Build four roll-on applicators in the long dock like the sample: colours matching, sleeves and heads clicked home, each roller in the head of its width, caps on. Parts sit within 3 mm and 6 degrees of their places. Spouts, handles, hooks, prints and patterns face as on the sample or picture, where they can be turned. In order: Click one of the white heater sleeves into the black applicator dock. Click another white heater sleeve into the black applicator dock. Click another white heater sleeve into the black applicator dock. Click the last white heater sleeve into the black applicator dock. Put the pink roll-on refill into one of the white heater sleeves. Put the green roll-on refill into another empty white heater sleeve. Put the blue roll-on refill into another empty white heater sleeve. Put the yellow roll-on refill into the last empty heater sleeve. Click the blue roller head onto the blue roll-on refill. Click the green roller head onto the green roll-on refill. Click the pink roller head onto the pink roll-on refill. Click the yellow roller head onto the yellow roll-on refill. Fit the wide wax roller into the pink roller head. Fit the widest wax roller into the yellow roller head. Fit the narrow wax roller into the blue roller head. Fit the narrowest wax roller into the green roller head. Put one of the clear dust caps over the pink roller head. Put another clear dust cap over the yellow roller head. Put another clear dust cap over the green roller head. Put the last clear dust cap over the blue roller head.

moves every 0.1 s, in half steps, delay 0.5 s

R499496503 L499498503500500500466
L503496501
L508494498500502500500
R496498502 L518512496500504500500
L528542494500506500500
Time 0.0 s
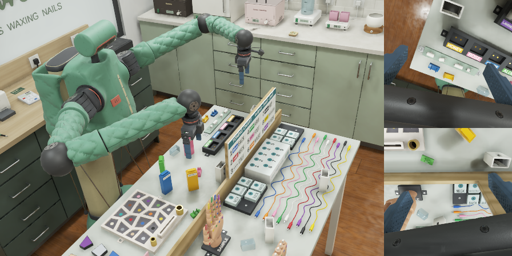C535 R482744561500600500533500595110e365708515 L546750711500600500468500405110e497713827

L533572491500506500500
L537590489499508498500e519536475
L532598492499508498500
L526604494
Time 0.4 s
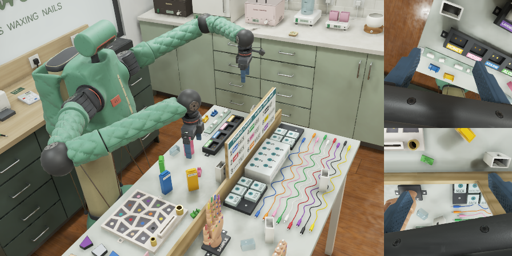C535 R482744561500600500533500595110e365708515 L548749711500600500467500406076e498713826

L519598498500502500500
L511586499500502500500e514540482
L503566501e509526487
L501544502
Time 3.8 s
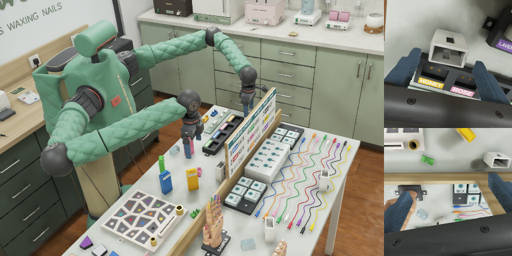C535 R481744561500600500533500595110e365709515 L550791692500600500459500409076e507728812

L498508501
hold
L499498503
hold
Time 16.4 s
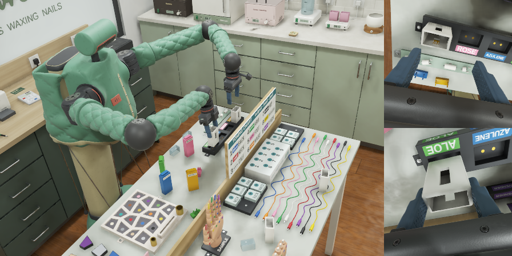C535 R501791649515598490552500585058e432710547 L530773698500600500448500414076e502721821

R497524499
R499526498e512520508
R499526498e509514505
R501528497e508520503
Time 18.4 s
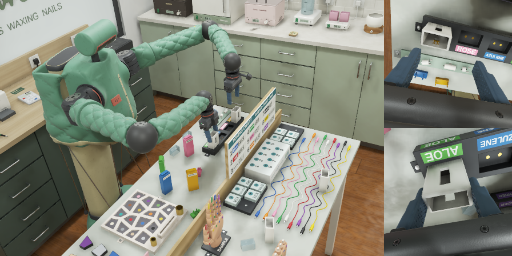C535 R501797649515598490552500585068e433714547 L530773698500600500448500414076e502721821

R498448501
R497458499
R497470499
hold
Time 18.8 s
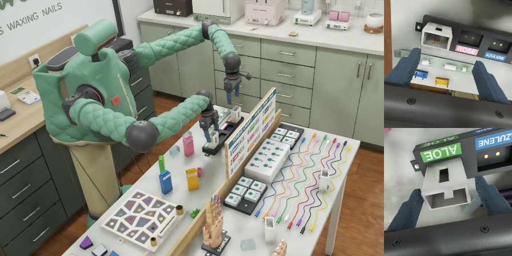C535 R501796649515598490552501585076e433713547 L530773698500600500448500414076e502721821

R497494499
R497498499
hold
Re507502506
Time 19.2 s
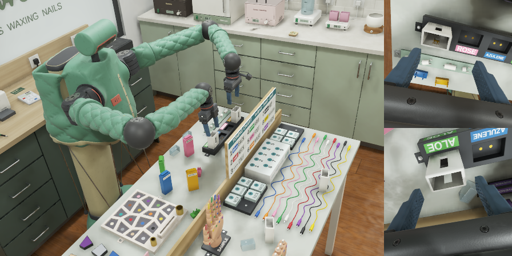C535 R501786649515598490552500585076e431708547 L530773698500600500448500414076e502721821

R497492499 L497492499
R497482499e506490504 L497482499e505490491
R497472499e506480504 L497470499e505478491
R497462499e506470504 L496460497e507468490
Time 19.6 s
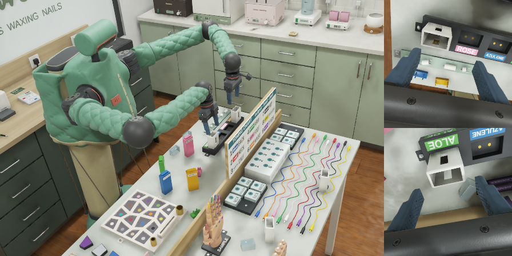C535 R501784649515598490552501585076e431708547 L530773698500600500448500414076e502721821

R496456500e505470502 L496454500e507466490
R497444499e505462502 L497444499e507460490
R497446499e505462502 L497446499e507460490
R497450499e505462502 L496450497e506458489
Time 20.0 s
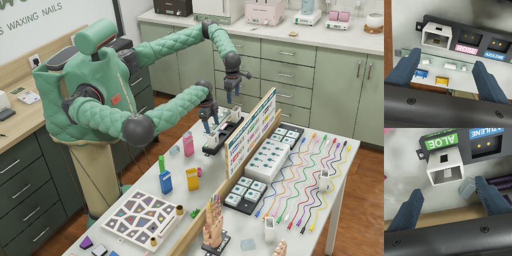C535 R501782649515598490552501585076e431706547 L531771698500600500448500414076e502720821

R497456499e506466504 L497456499e507462490
R497454499e506466504 L497454499e507462490
R497452499e505464502 L497452499e507462490
R497456499e505466502 L496454497e507462490
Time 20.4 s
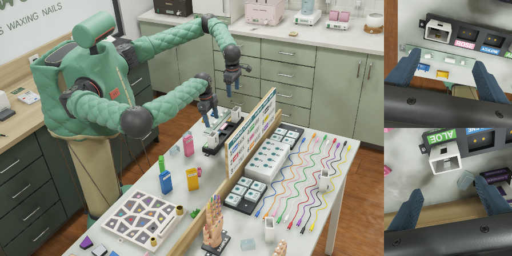C535 R501772649515598490552501585076e430697547 L530761698500600500448500414076e502711821

R497456499e506466504 L497456499e507462490
R497456499e506466504 L497454499e507464490
R497456499e505468502 L497456499e507466490
R496456497e505468502 L496456497e506466489
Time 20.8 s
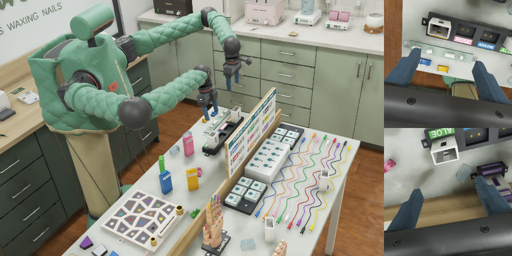C535 R501763649515598490552501585076e430687547 L530752698500600500448500414076e502701821

R496460497e505470502 L496458497e507466490
R497458499e508468503 L497458499e507464490
R496456500e508466503 L496456500e507462490
R496450500e506462504 L496450500e507460490
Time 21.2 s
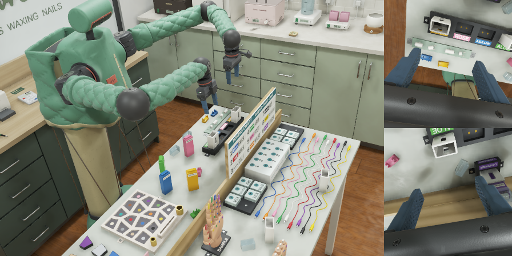C535 R501754649515598490552501585076e430678547 L530742698500600500448500414076e502692821

R496452500e506464504 L496450500e506460489
R497452499e506466504 L496452497e506462489
R497460499e508472503 L496460497e508468488
R499462498e508470503 L497462499e508468488
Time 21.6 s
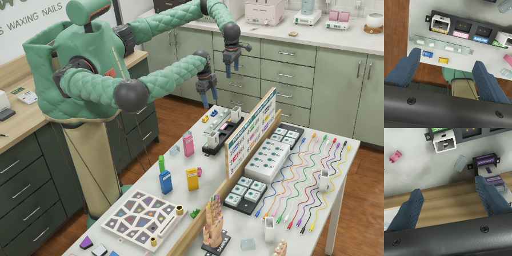C535 R501745649515598490552501585076e430669547 L531734698500600500448500414076e502684821

R497470499e508472503 L497468499e507468490
R497478499e508484503 L497478499e506480489
hold
hold
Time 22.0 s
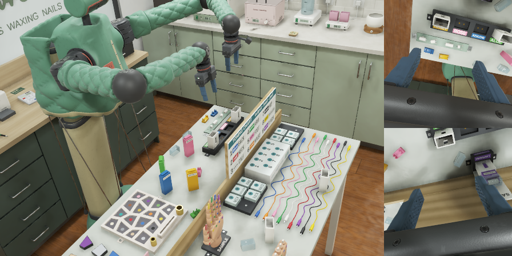C535 R501735649515598490552501585076e430660547 L530724698500600500448500414076e502674821

L496494497
hold
R495496498
hold
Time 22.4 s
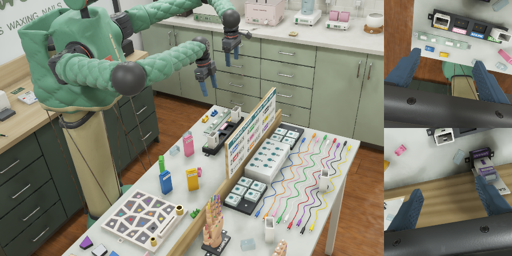C535 R501730649515598490552501585076e431653547 L530719698500600500448500414076e502667821

B502501500
B505504500
B508508500
B512511500
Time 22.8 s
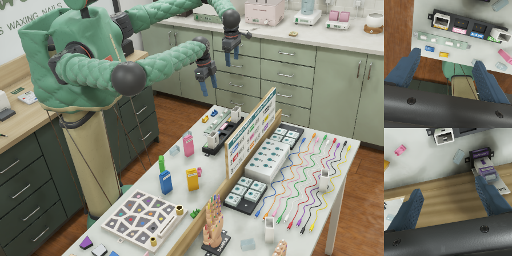C535 R501730649515598490552501585076e431653547 L530719698500600500448500414076e502667821

B516514500
B519516500
B522519500
B524521500
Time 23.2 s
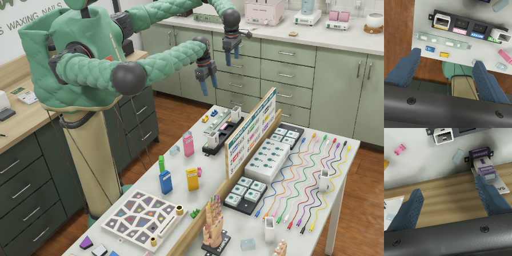C535 R502730649515598490552500585076e432652547 L532719698501600500448500414076e503667822

B526523500
B527524500
B529526500
B529526500
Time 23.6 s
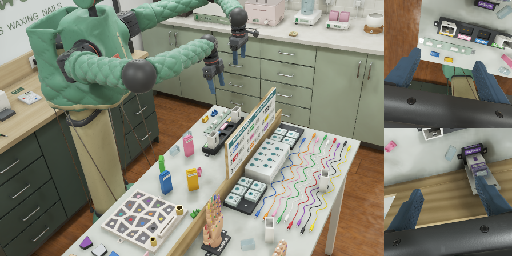C535 R512731653515598490552501585076e440653551 L541719702500600500448500414076e511667825

B528525501
B529525501
B528524500
B526523500
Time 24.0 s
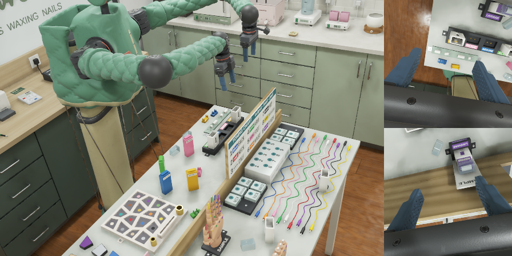C535 R525730659515598490552500585076e453653556 L554719708500600500448500414076e524667830

B524521500
B521519500
B518517500
B515514500
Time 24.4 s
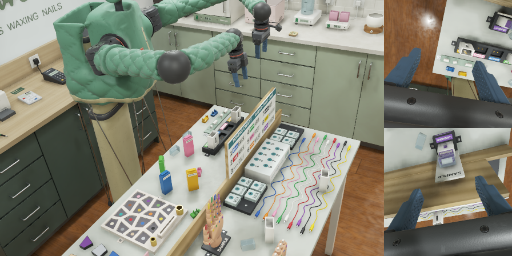C535 R541730665515598490552501585076e468652562 L570719714500600500448500414076e539667837

B513510500
B508507500
B504504500
R495496498
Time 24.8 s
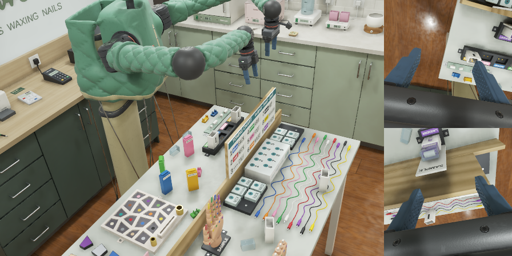C535 R553731670515598490552501585076e480652567 L582719719500600500448500414076e552667842

hold
hold
hold
hold
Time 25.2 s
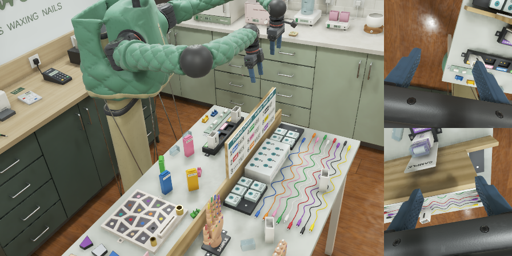C535 R558731673515598490552501585076e487652570 L587719721500600500448500414076e558667845

R509498482500506500476
R517498461501514502500
R528508436504522503500
R538522421504528503500
